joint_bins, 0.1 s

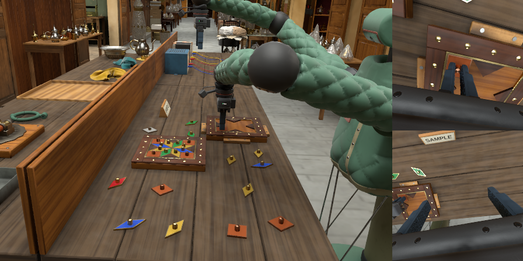R joints 146 61 -124 99 -64 102 -147, 686 -470 1131, 0 0 -100, 0 -100 0, 110. L joints 111 16 -104 111 -74 76 -95, 612 -135 861, 0 0 -100, -9 -100 0, 11. Torso joints 451. Base. Camera 812 1147 1318, -7 -93 -35, -100 7 3

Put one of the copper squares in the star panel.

128 128 128 128 128 128 128 255 128 128 128 128 128 128 128 52 128 128 128 128
